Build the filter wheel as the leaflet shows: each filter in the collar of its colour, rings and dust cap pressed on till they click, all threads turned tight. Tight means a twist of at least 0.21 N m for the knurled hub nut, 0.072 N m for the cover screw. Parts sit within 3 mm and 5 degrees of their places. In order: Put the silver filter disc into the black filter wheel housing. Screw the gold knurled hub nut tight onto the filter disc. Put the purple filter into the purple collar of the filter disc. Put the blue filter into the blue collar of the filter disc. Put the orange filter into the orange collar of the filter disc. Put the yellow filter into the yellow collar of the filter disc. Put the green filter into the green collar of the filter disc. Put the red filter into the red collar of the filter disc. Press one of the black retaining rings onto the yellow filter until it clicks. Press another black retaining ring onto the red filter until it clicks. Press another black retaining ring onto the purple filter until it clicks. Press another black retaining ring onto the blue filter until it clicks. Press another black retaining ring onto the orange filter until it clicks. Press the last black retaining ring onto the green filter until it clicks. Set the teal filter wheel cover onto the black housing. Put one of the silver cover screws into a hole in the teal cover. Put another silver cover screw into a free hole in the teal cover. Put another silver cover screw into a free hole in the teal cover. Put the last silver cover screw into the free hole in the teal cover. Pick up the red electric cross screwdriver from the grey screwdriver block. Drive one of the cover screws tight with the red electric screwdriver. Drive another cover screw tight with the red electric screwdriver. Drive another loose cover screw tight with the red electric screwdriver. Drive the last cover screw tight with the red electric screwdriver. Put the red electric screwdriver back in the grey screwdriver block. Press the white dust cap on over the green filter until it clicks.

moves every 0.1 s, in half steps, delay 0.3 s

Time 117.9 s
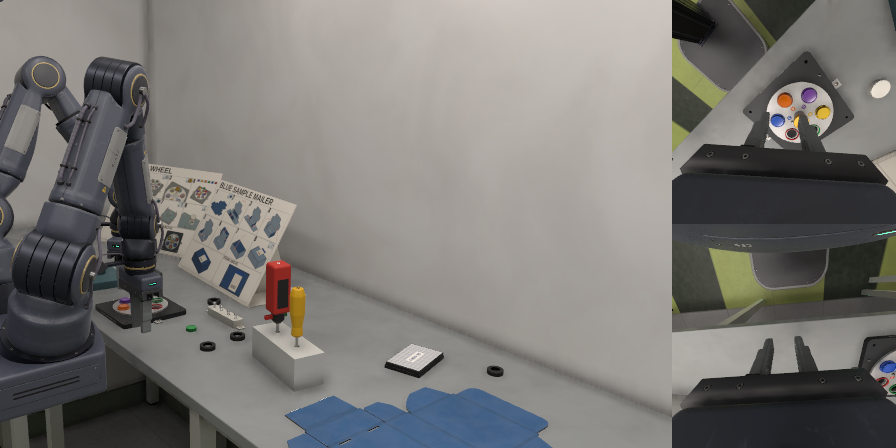C514 R399649596500600500434500575030e399519565 L377646654500600500511500599041e334522646

L594510450500516500500
L594512450500518500500
L588514452500518498500
L566518463500512498500
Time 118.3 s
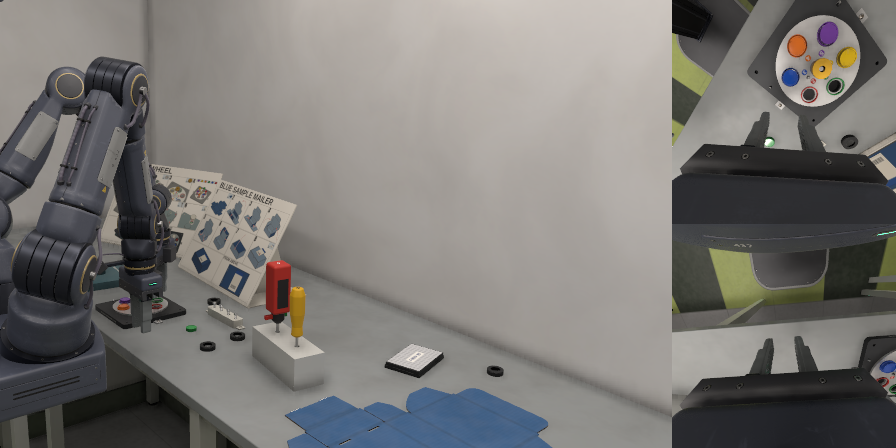C514 R399649596500600500434500575030e399519565 L398648646500600500523500597041e349528645

L545520476500508498500
L522514489
L506504496
hold
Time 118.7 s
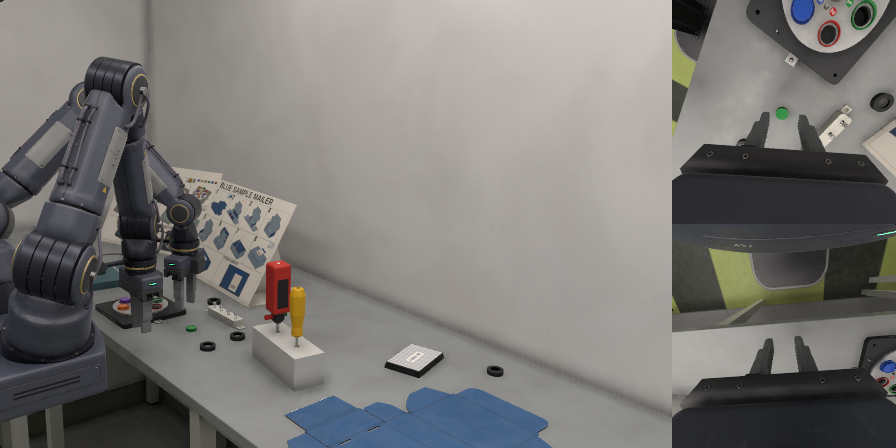C514 R399649596500600500434500575030e399519565 L415651637500600500534500594041e363535642

hold
hold
hold
R498500500 L496498500
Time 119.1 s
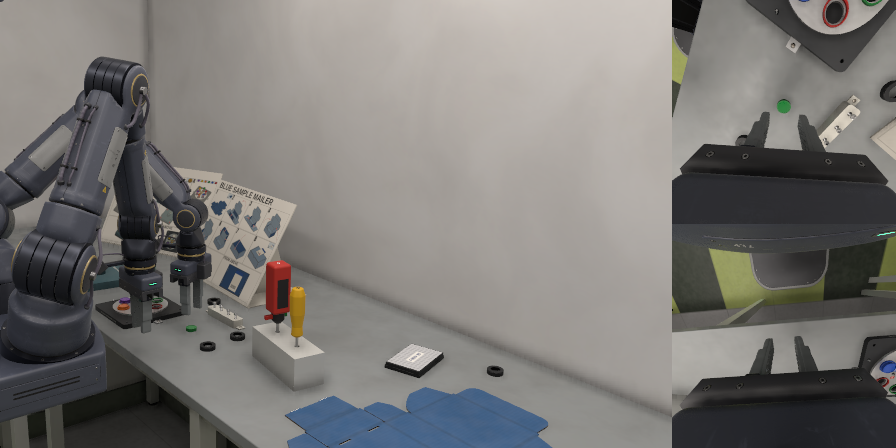C514 R399649596500600500434500575030e399519565 L418653636500600500536500593041e366537641

hold
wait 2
R498498498 L498516498
L498534498
L498542498
